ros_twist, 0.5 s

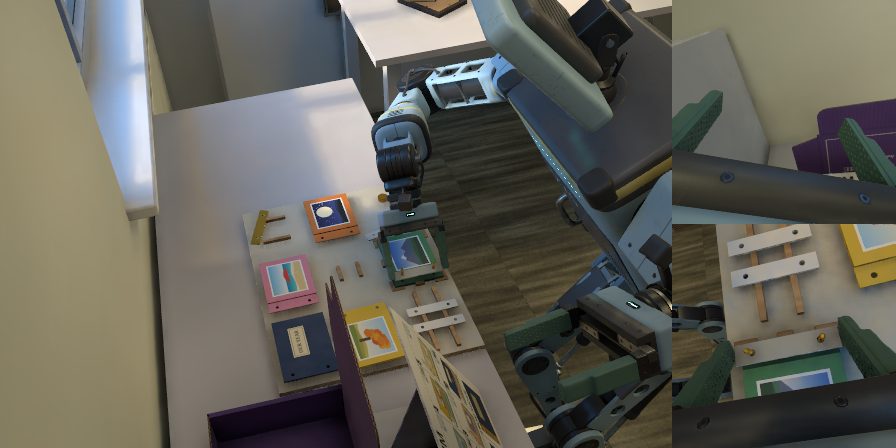R 378 -96 825, 1 64 -76, 100 0 1, 98. L 430 464 1247, 99 7 -8, 3 -90 -44, 110. Base. Camera 693 872 1855, -12 -74 -66, -97 23 -8

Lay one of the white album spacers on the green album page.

right_twist: {linear: {x: 0.000, y: 0.000, z: -0.017}, angular: {x: 0.00, y: 0.00, z: 0.00}}
right_gripper: {position: 0.110}
left_twist: {linear: {x: 0.000, y: 0.000, z: 0.000}, angular: {x: 0.00, y: 0.00, z: 0.00}}
left_gripper: {position: 0.110}
cmd_vel: {linear: {x: 0.000, y: 0.000}, angular: {z: 0.000}}
